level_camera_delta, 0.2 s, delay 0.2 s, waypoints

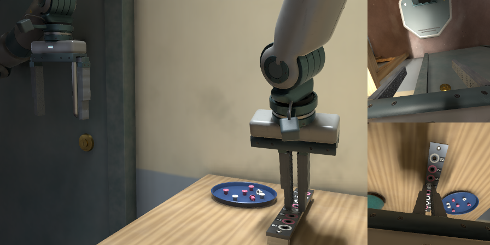R 196 233 640, 16 93 33, -89 0 45, 11. L -291 114 907, 0 100 0, -89 0 45, 128. Camera 269, 0 15 99, 100 -1 0

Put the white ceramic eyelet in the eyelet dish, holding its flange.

R500501501500500499492 L500500500
